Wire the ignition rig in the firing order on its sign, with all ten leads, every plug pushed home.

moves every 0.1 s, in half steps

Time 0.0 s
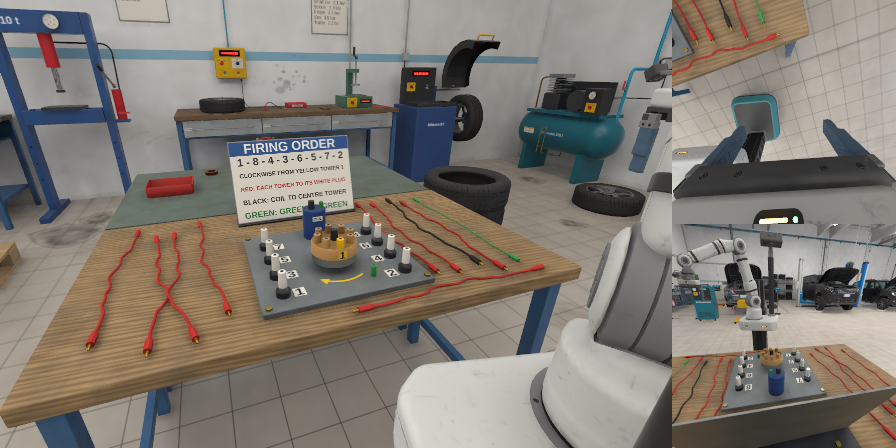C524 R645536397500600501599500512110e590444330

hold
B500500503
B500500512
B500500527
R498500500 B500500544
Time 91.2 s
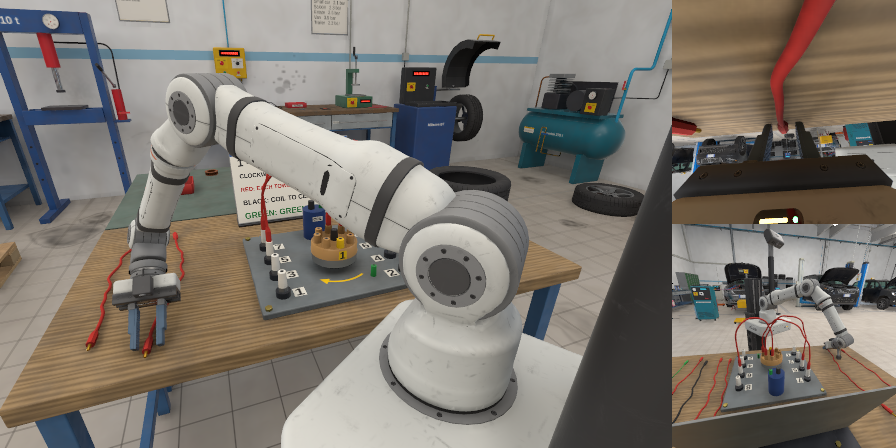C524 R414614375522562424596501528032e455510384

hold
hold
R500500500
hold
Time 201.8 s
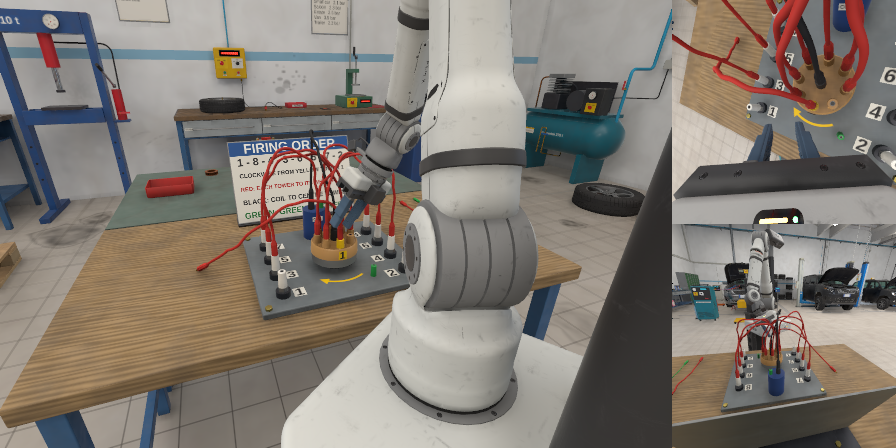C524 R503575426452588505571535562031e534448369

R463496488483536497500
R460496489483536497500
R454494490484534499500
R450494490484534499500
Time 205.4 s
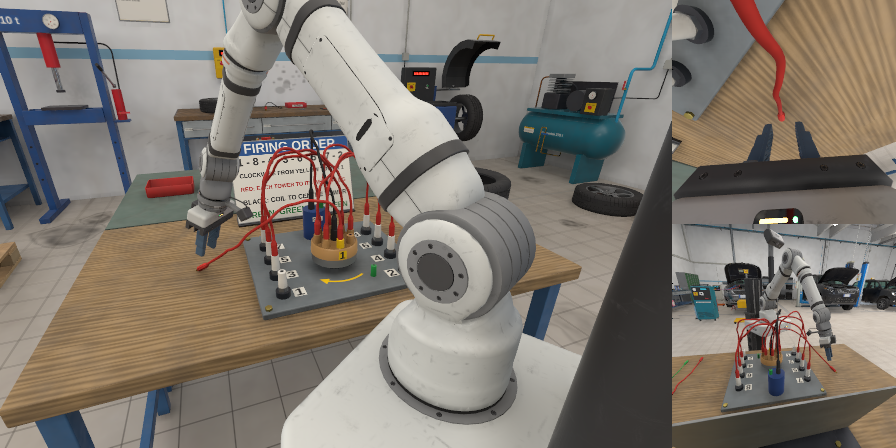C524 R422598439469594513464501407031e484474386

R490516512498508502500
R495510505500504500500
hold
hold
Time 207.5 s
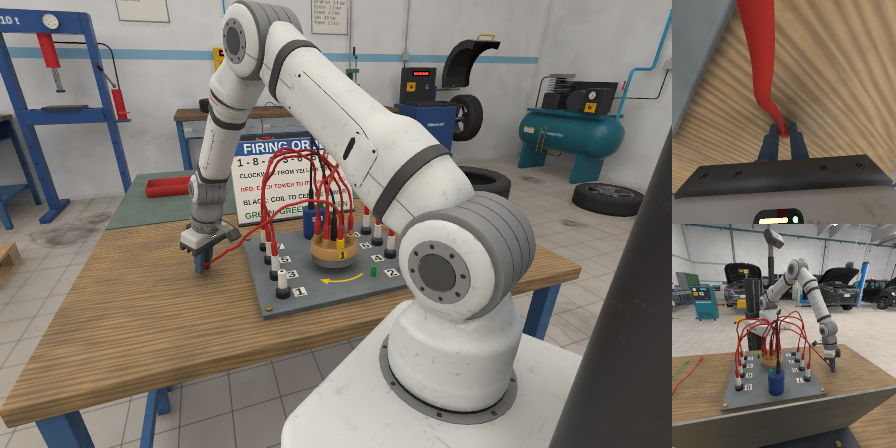C524 R416613443475596512459500409013e475488392

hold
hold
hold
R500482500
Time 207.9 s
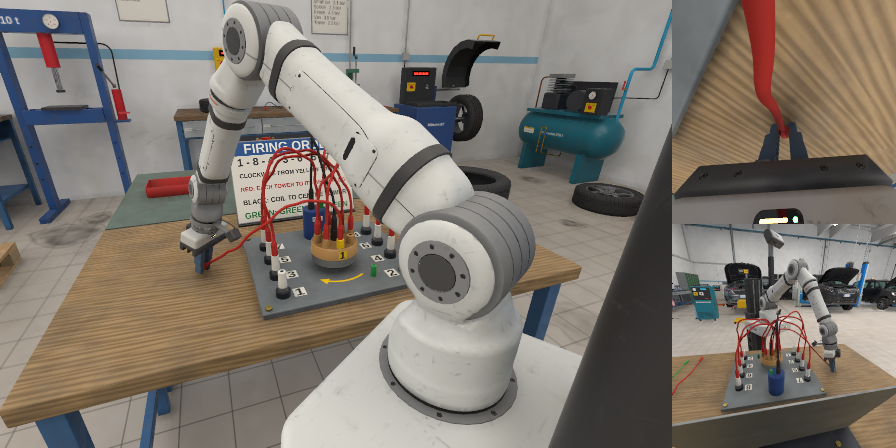C524 R416613443475596512459500409012e475488392

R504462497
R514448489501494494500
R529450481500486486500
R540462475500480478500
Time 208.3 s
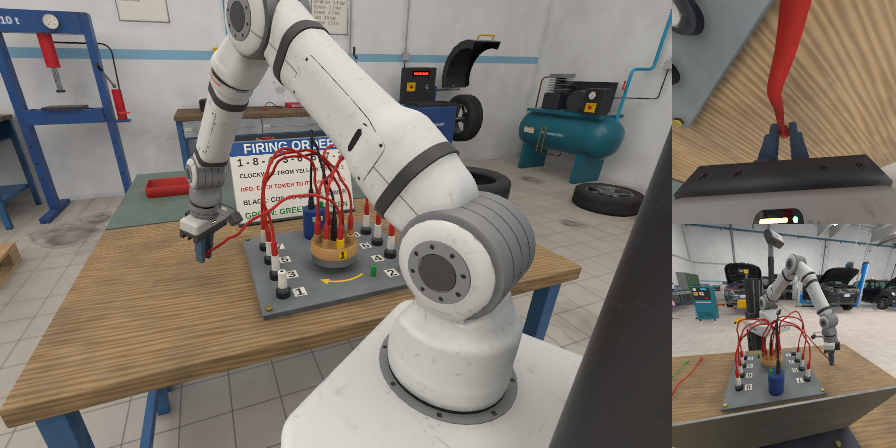C524 R420603440480597510466503406014e478481389

R552476471500478474500
R556482470502476473500
R556484470501476471500
R554480471501476471500
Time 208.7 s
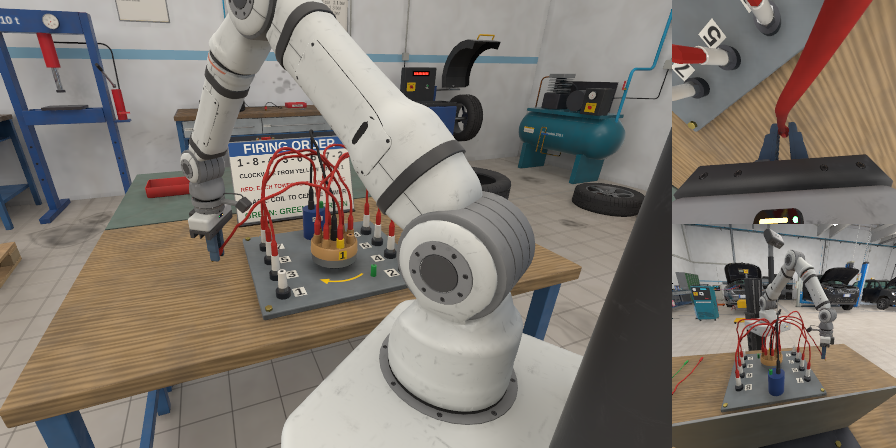C524 R432599434499600509484509402012e480476384

R554478471501478471500
R556476470501478471500
R556476470501476471500
R554478471501476471500
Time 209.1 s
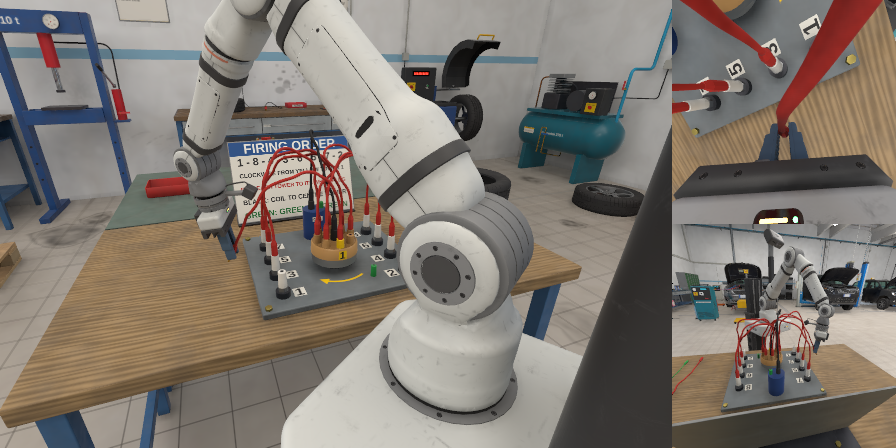C524 R443595427517598512503512401012e482471379

R554478473503478471500
R554478473503478471500
R555478475503478471500
R553476475501476471500
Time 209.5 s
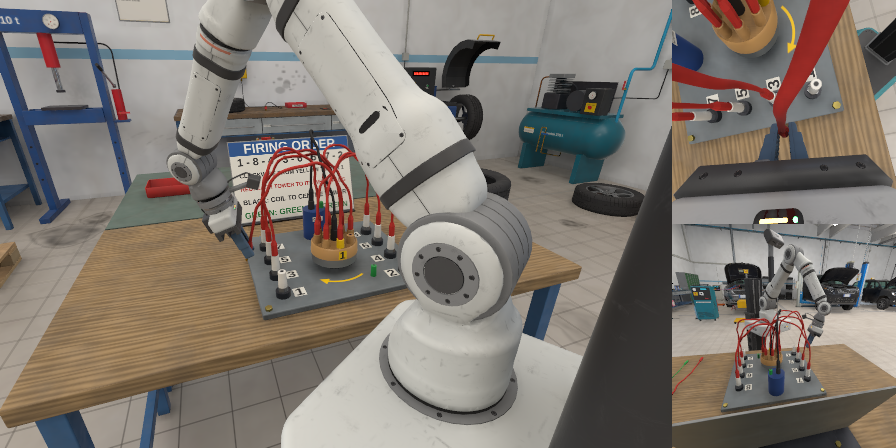C524 R455590422535592519522511403012e483467374

R550476473501476471500
R550474471501478471500
R552474471501478471500
R552474473501478471500
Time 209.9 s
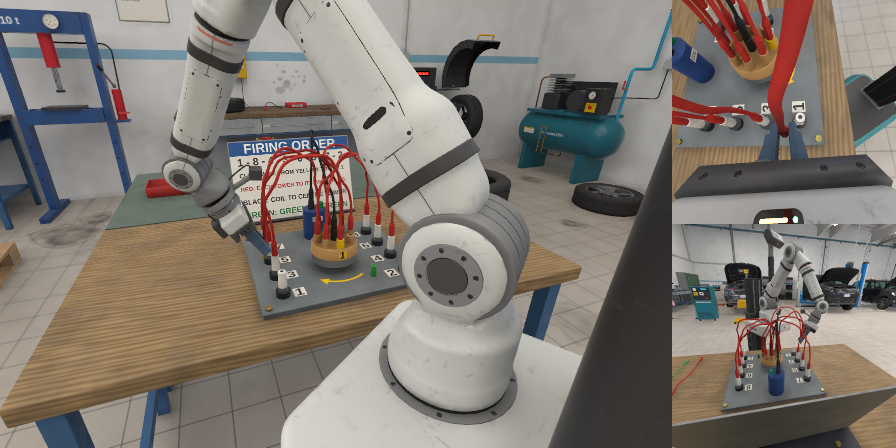C524 R466585416549583527540506409012e484463368

R549482478502478473500
R538504485503484479500
R527526493502492488500
R516528499
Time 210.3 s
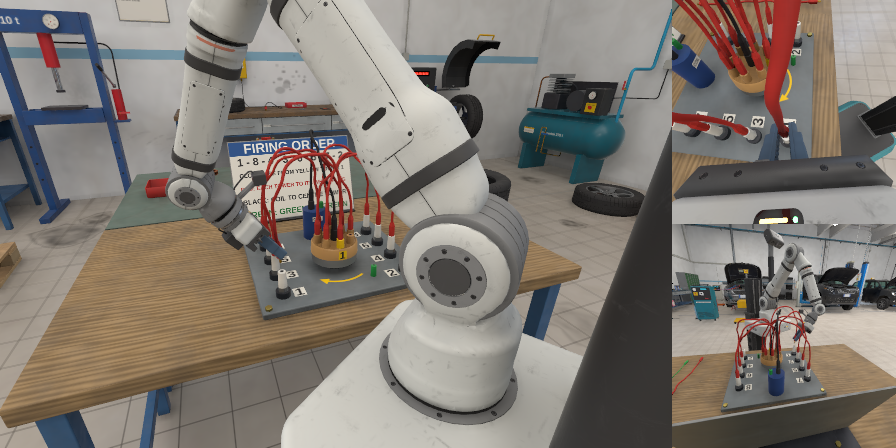C524 R473587413556576533550501413012e483463366

R508518501
hold
R500502500500498500500
hold
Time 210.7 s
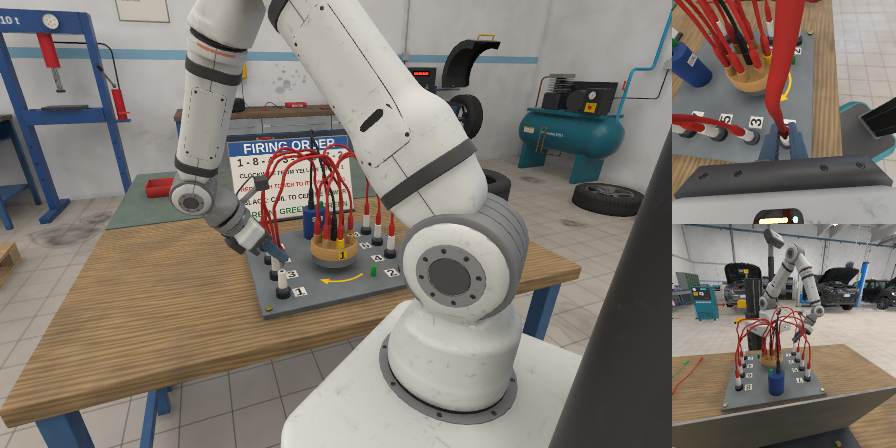C524 R474588413556575534550501413012e482465367

hold
hold
R498508500498500500500
R498516500
R498522502498500500500
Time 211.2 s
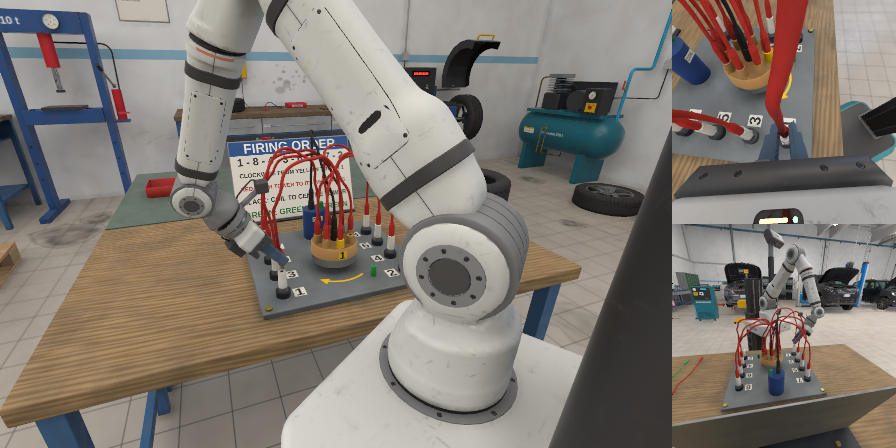C524 R474590413556576533550500414012e481466368

R500520500
R500514500
R500514500498500502500
hold
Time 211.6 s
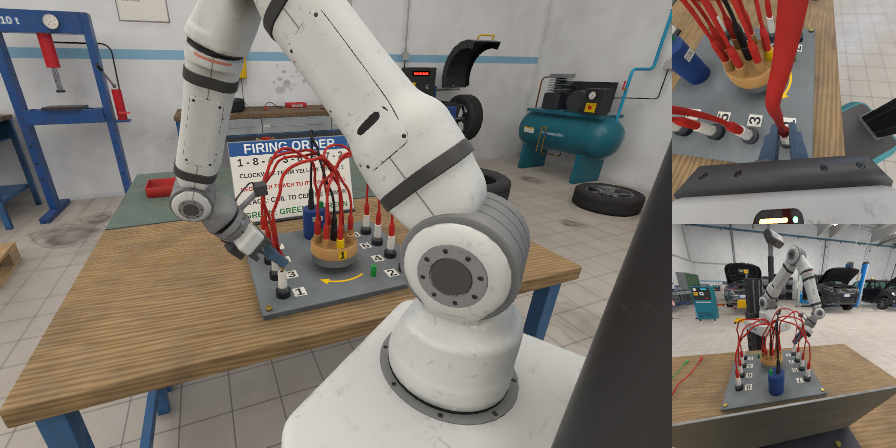C524 R473591413557575533550500413012e479467369

hold
R502504502
R503488504498500502500
R503486504494500513500
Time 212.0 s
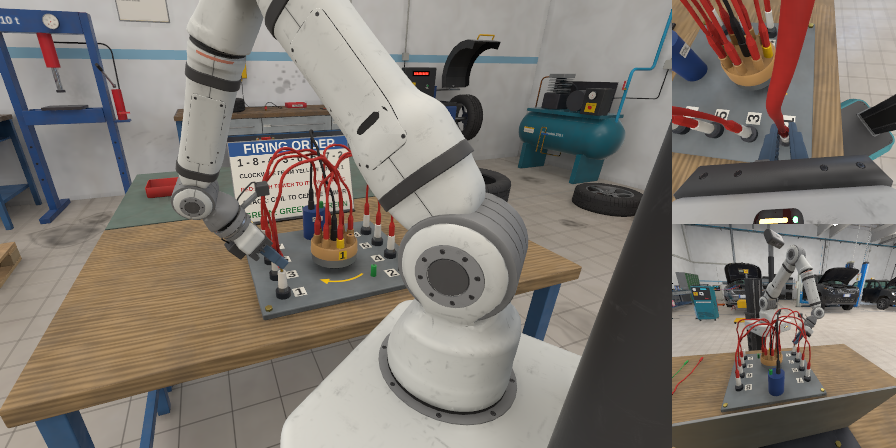C524 R473591413555578531550500413012e481466369

R502492502490500524500
R502508500489500518500
R500516500495500507500
R498514500
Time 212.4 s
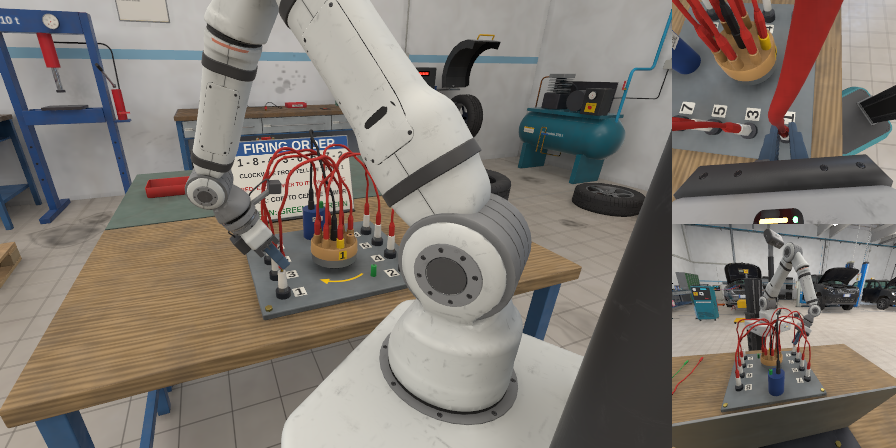C524 R474592413547584527550500413012e485463369

hold
hold
R498512500
R500520500
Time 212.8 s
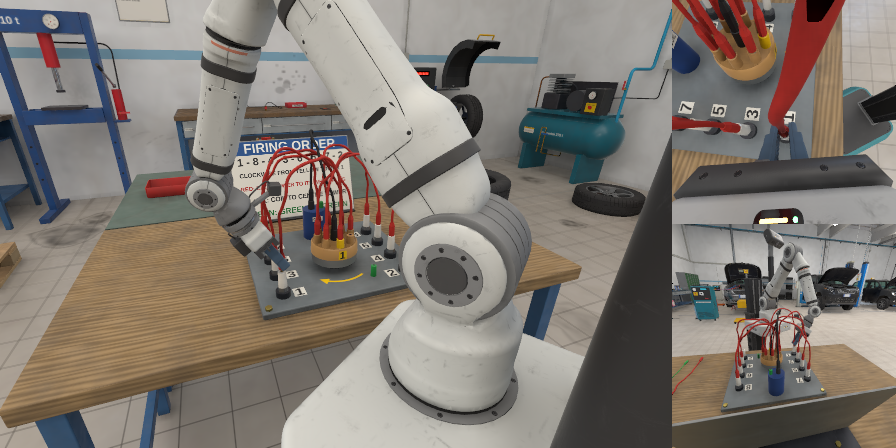C524 R474593413547584527550500413012e485464370

R500526500497500505500
R500532502495500507500
R500532500498500502500
R500530500502500498500
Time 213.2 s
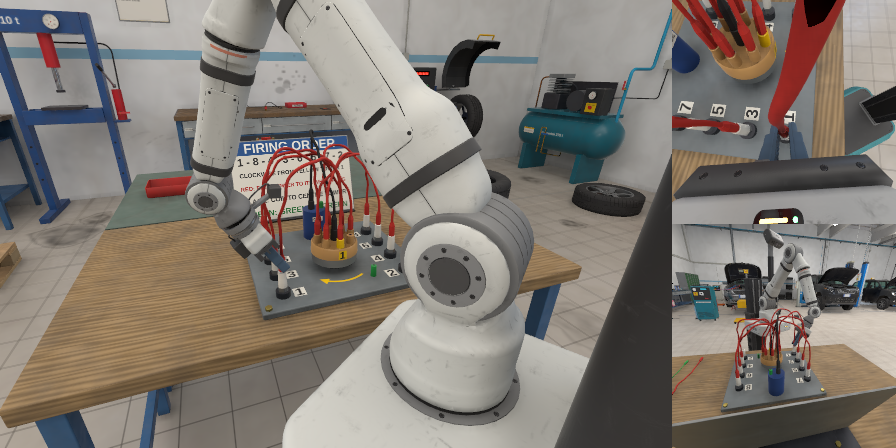C524 R474594413547583528550501413012e483465370

hold
R500522502495500505500
R500512502
R500500502
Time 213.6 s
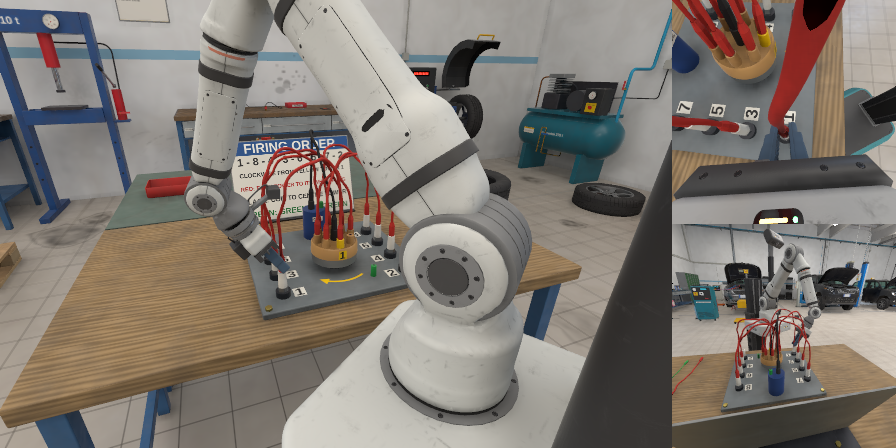C524 R474594413547584528550500413012e483465370

R500498502
hold
hold
R500498500498500502510
R500498500498500502509
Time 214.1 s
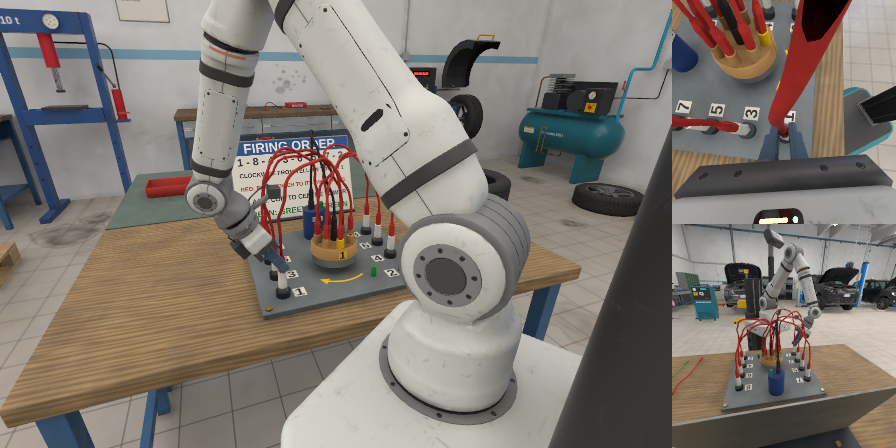C524 R474594413547584527550500413013e484465370

hold
hold
R496492499500500502500
R491476493
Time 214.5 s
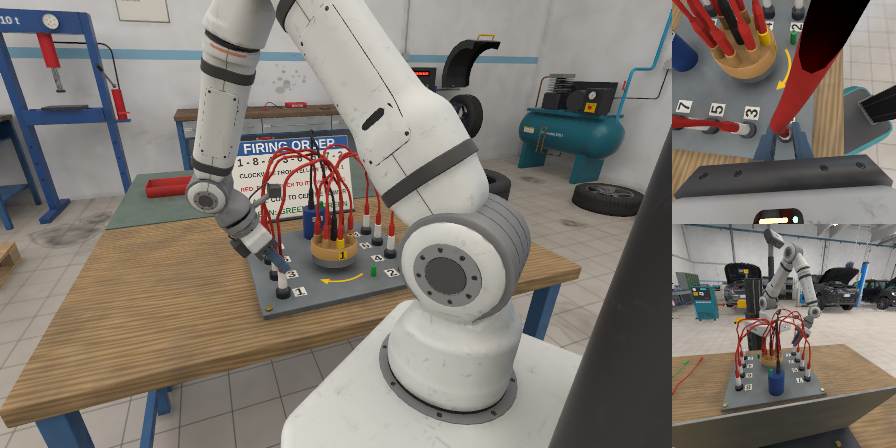C524 R473594413546585527550500413021e484464370

R485456484498496502500
R481440473494490503500
R483432460490482504500
R492432451487474506500
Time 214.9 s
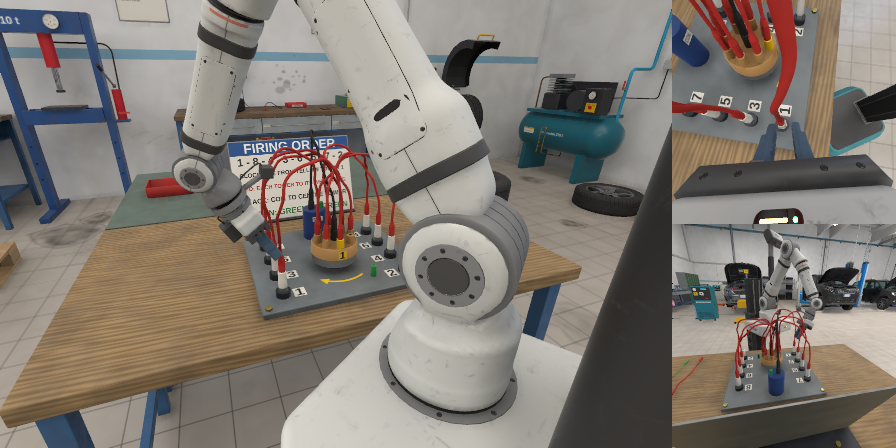C524 R470582408542587527556498417021e491457362

R503440447485470507500
R514450451485468507500
R523462458483468505507
R535472466480468503500
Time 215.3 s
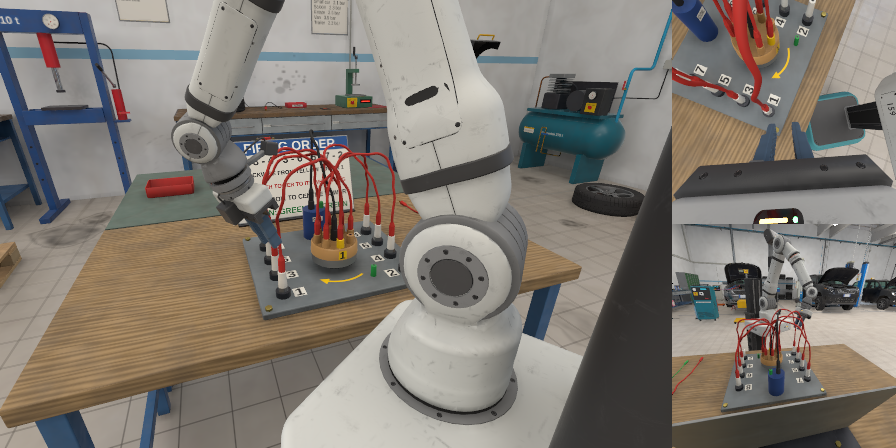C524 R472571397532591526574493433021e506448351

R549484476478470502500
R565494487476472500500
R579506499473476498500
R593516509471480497500
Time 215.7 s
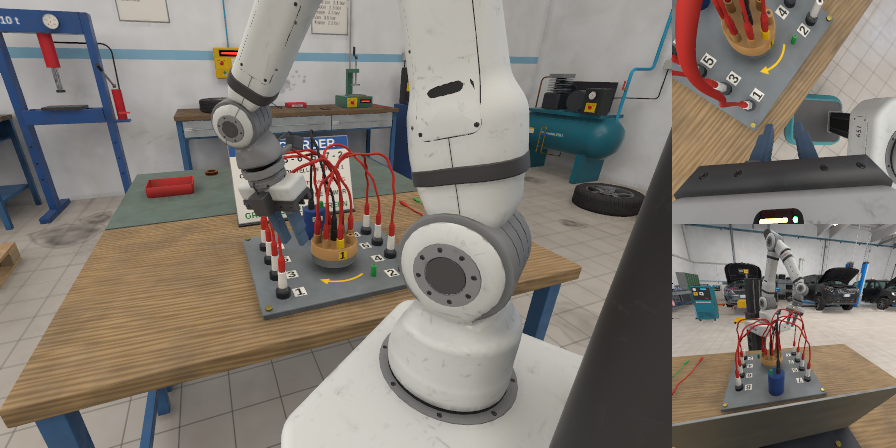C524 R485569394526595515586484452028e518444347

R598524516469484495500
R601528519469488497500
R599530522469490499500
R600528526469490499500
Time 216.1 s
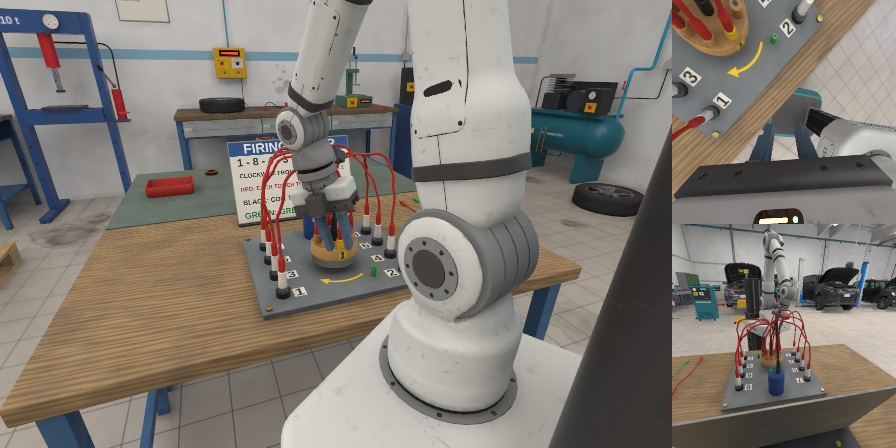C524 R506575398527596496590474466028e522445354

R596528530470490501500
R595528535472492503500
R594526541474490504500
R592524549476488504500
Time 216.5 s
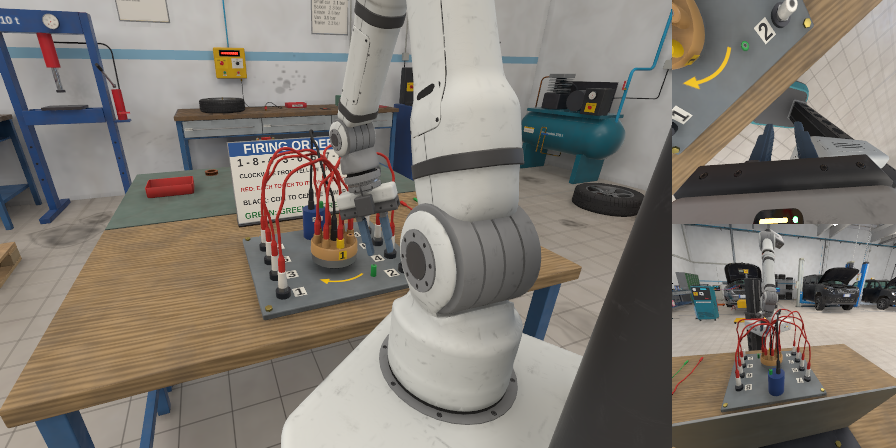C524 R527581405525594478593471478028e526448368

R587522556478488504500
R583522561480486503500
R584520565482484503500
R584520567484486501500
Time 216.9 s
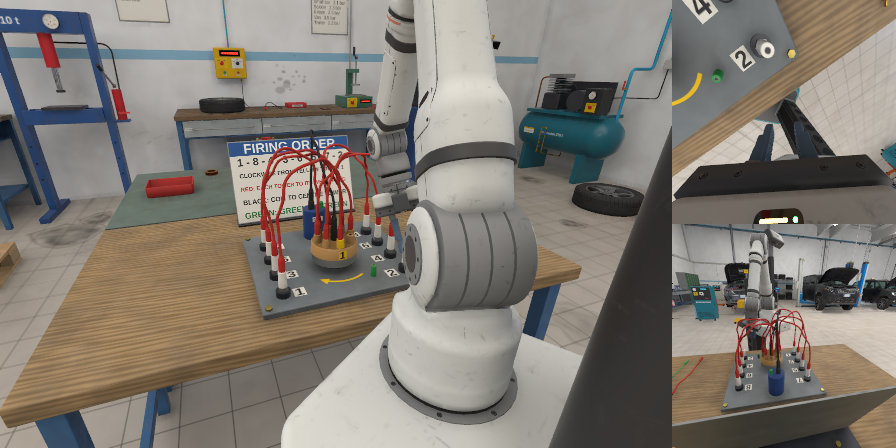C524 R545585417524591466596472492028e533455384

R584522567484486501500
R584522565484484503500
R587524560484486503500
R589526556485486505500
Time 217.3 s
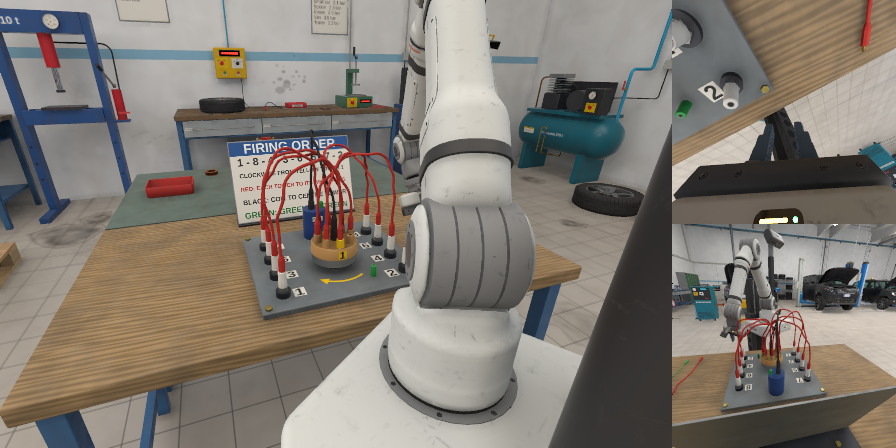C524 R563590430525587458597474505028e542465398

R590528554485486505500
R592528549485486507500
R591528547485488507500
R593530547483488507500
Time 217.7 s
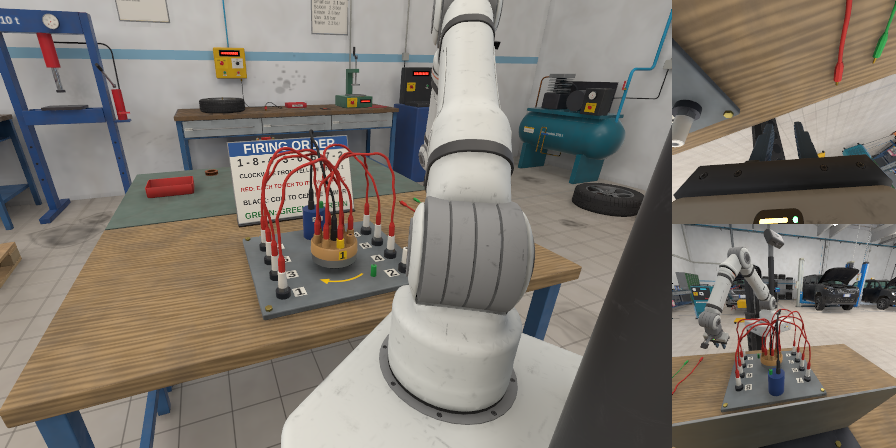C524 R582596441524583450597481516028e553478409

R592528549483488507500
R590526552483486509500
R588520554483486507500
R585516559481488505500
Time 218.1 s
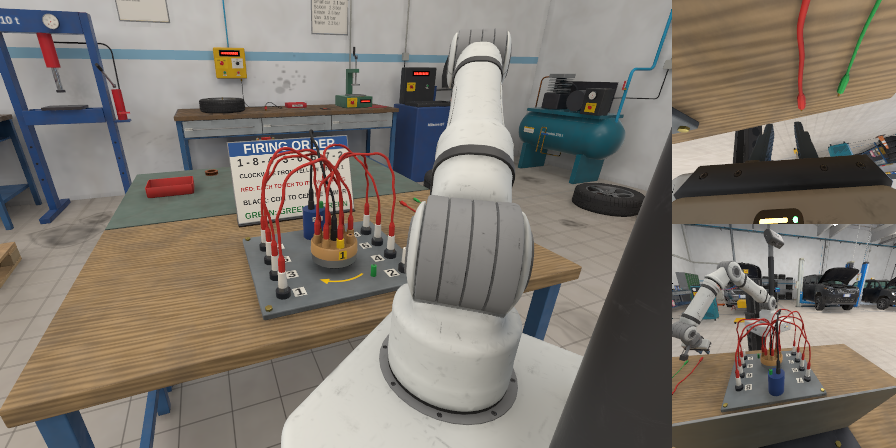C524 R602601451524578442596491527028e564496418

R577510558480488503500
R568506553482488501500
R556500545482492499500
R547496537481494497500
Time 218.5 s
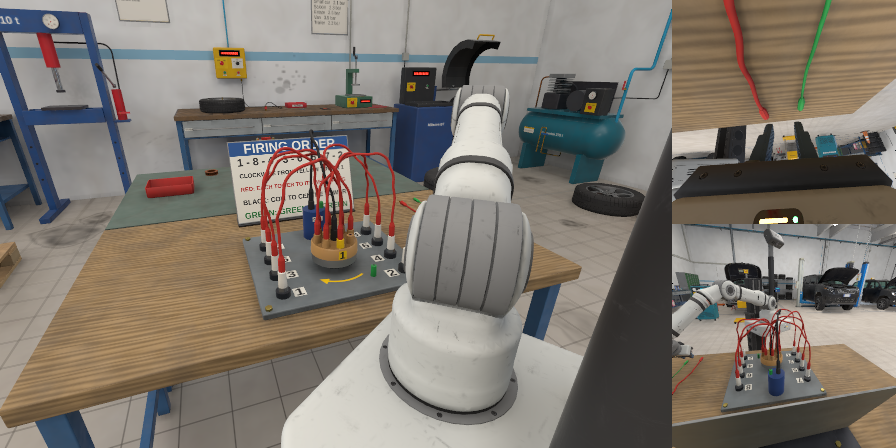C524 R616602462527570433594497535028e571519424

R537498526484496499500
R523500514488498498500
R513502504491500497500
R506506497496500499500
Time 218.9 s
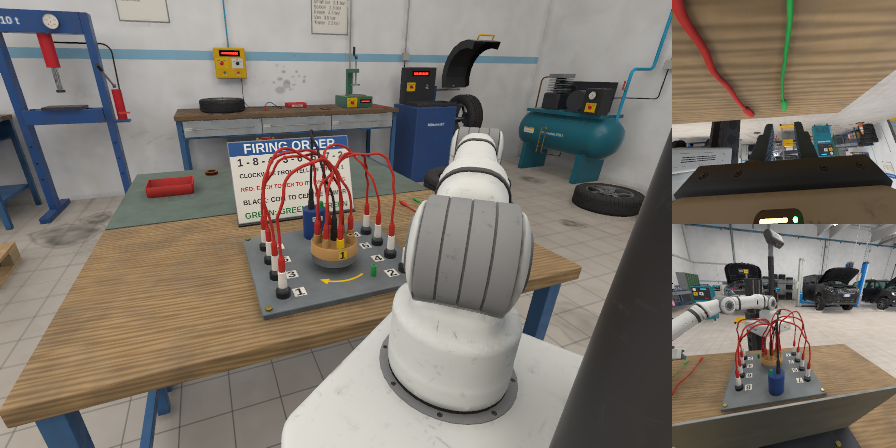C524 R622602466528563427593500536028e573536426

R503506495
hold
hold
R500500500
hold
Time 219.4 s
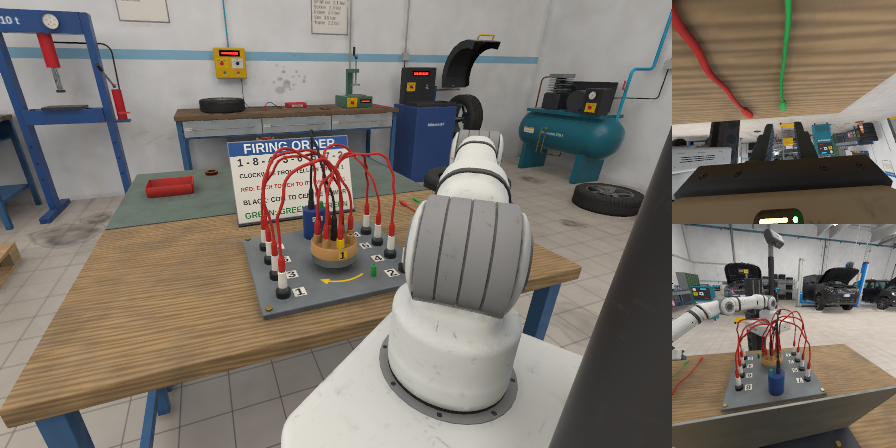C524 R623603465528562427593500536028e573537426

R500500500498500500500
hold
hold
hold
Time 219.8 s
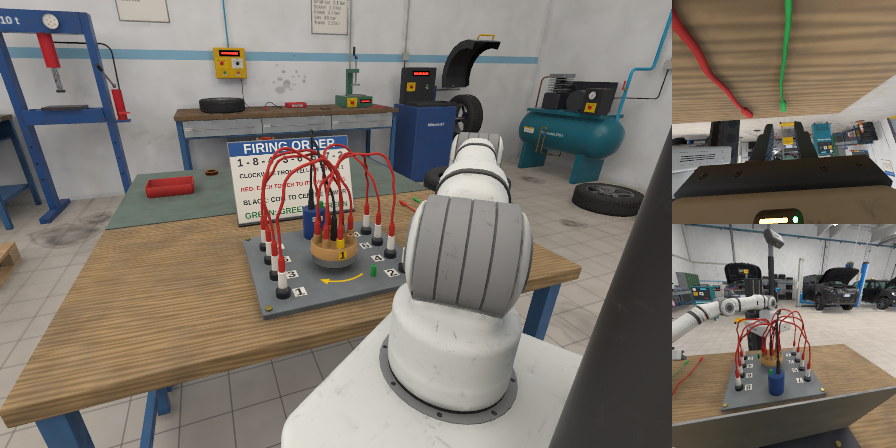C524 R623603465528562426593501536028e573538426

R507522483502502500500
R513546469
R515548467500502500500
R510536474
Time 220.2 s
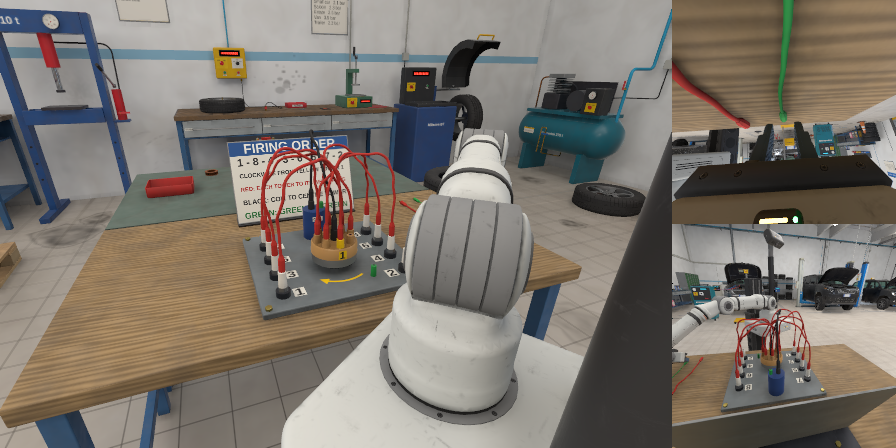C524 R625610460527562426594501535028e575536426

R505526483
R504516489
hold
R502502498
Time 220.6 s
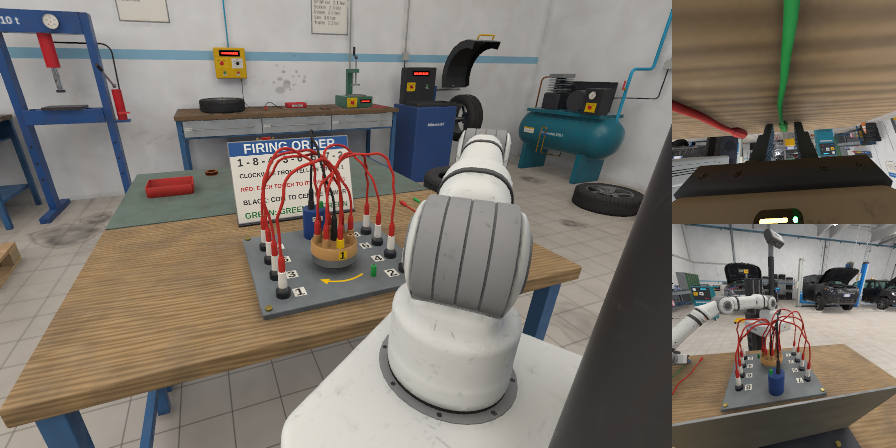C524 R625614458527562426594500535028e576536425

R502502498500500500471
hold
hold
hold
hold
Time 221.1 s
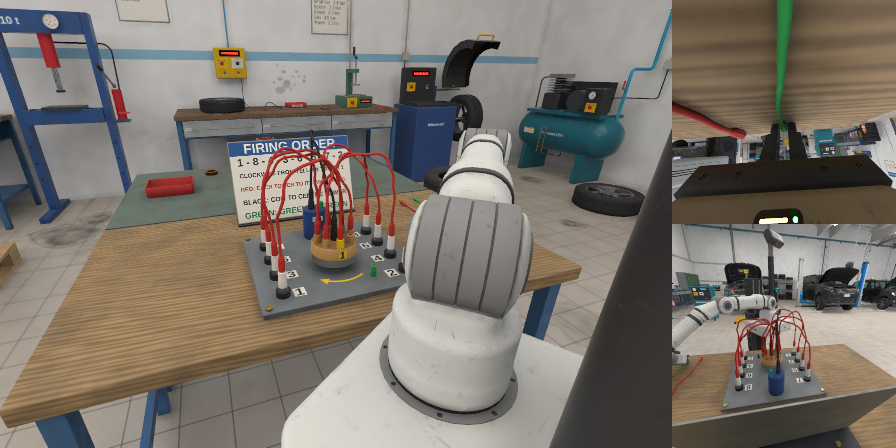C524 R626614458528562427594500535011e576536425

hold
hold
hold
R498484498
R498464498502500500500
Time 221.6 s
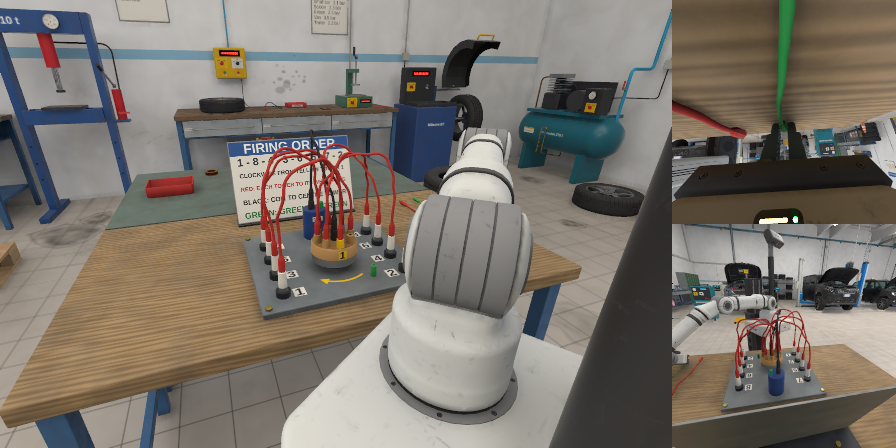C524 R626613458527562426594500535010e576535425

R500436500508496499500
R500422500512492498500
R495412495519488495500
R489412486526486496500
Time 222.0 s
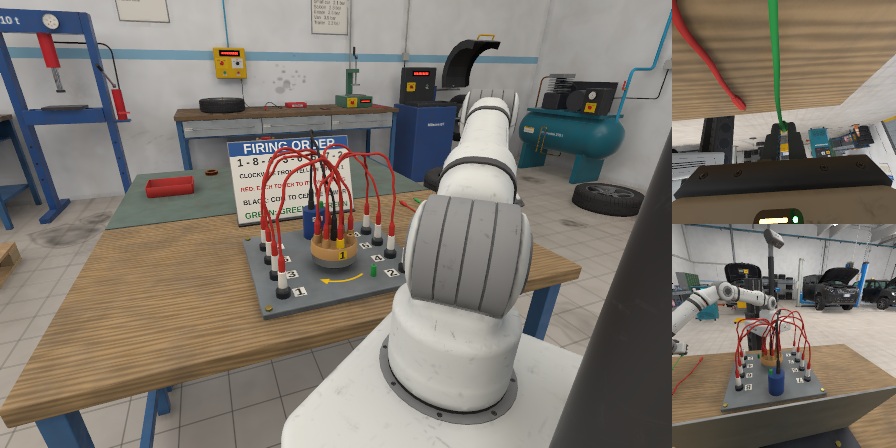C524 R625598457533567434591495540010e574513422

R482410475530484497500
R476412468530482497500
R473412462532482499500
R471412458533484501500
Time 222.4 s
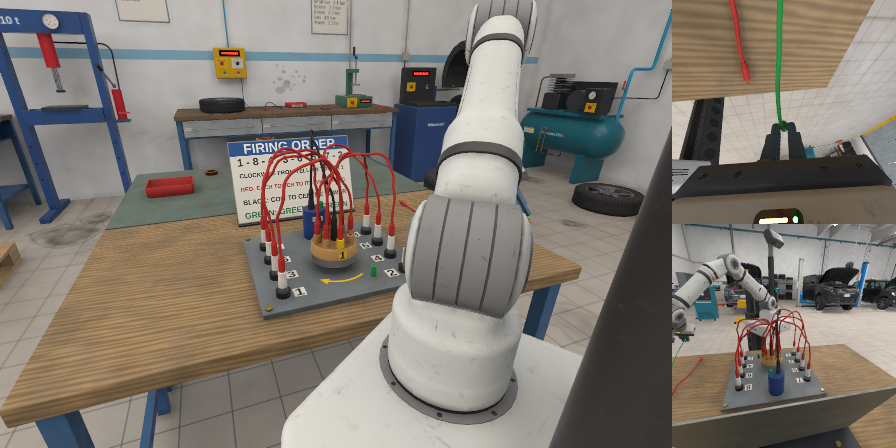C524 R621579451542579456585482549010e566480406

R472410456532484499500
R473412458532482499500
R469424463532482497500
R466440469532482495500
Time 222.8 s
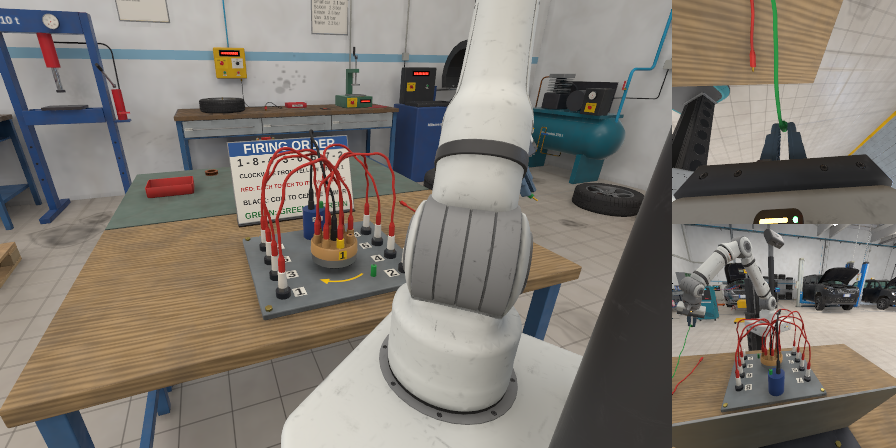C524 R615561442548586482578468554010e557457383

R456466479532480495500
R445492489530478495500
R431520498528478499500
R421540503529478505500
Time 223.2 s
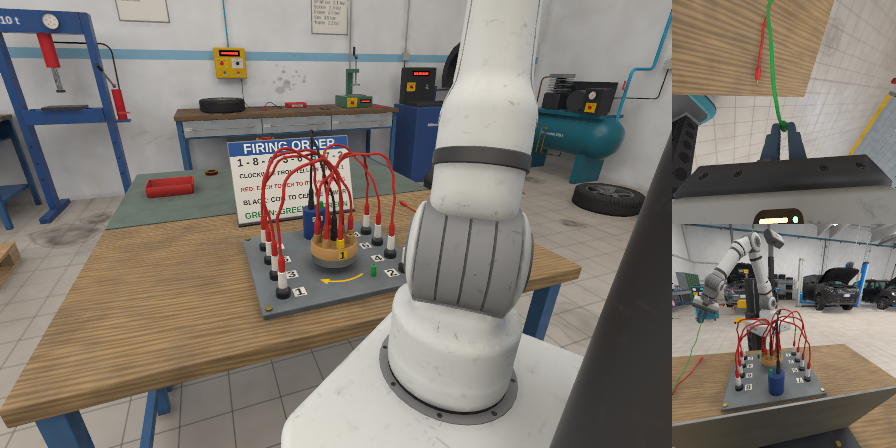C524 R603558439551585509568453556010e548448367

R414548508528476511500
R410548509525476516500
R409544511522478523500
R411540511518478525500
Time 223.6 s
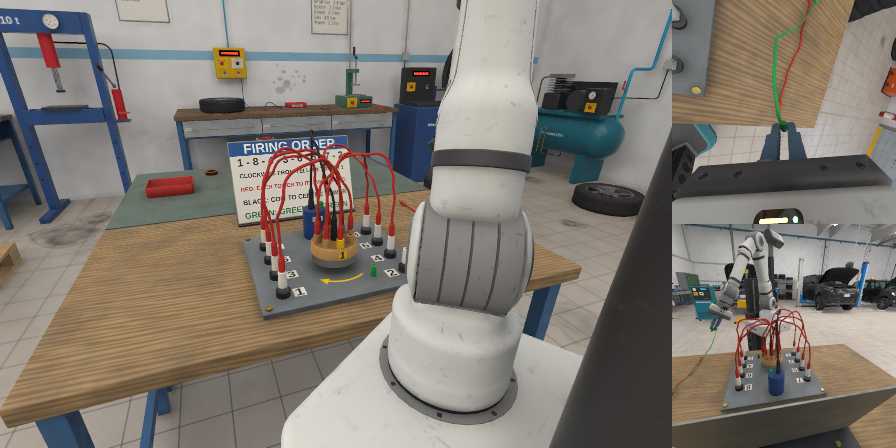C524 R584568441539586533564449558010e545447364

R415536510515478528500
R416532508513478530500
R419532504510478533500
R421532499505478532500
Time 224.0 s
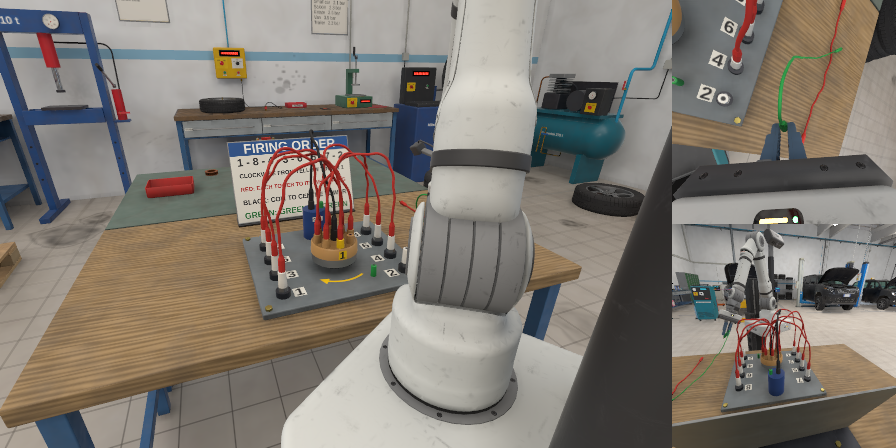C524 R566575443513588546564457563010e544447365

R422532495501478532500
R421532491497478533500
R424532484495480533500
R428528480495480533500
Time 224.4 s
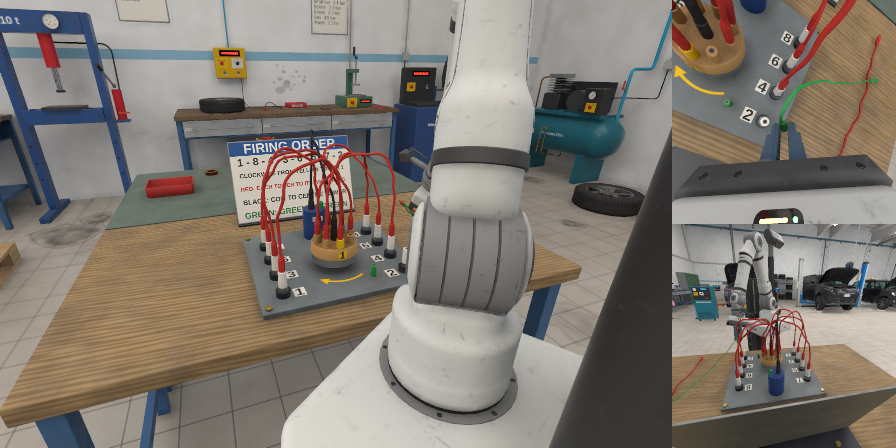C524 R549582441486588545562472573010e546449370

R431526477494480534500
R433526475494480534500
R433528473494482534500
R434530473493482532500
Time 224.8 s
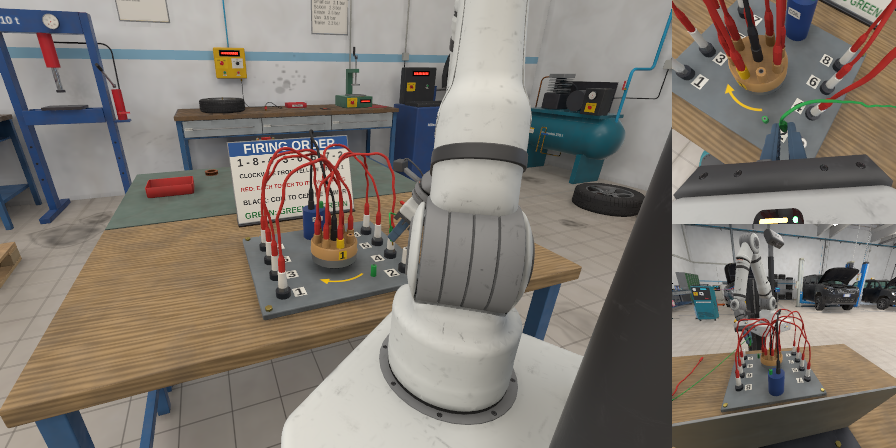C524 R534588435459583537555490583010e549453379

R450536480494486523500
R466538492496492515500
R481530497
R494518499500500502500
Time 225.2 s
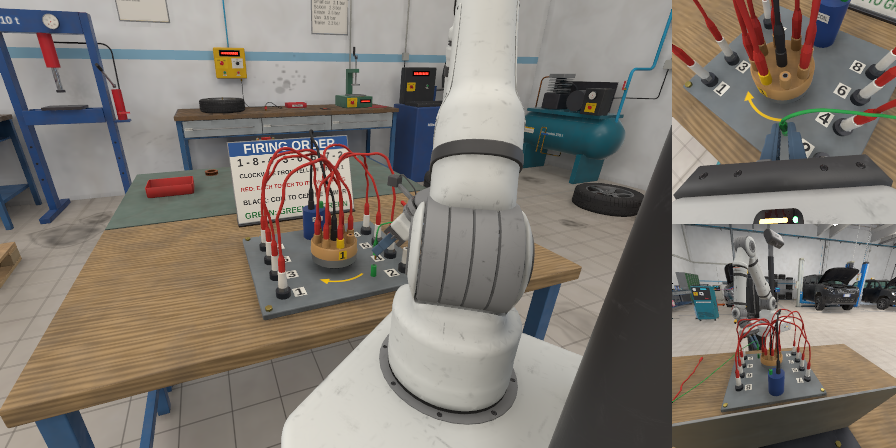C524 R526595433446578532550500587010e551460389

hold
R500502500
hold
hold
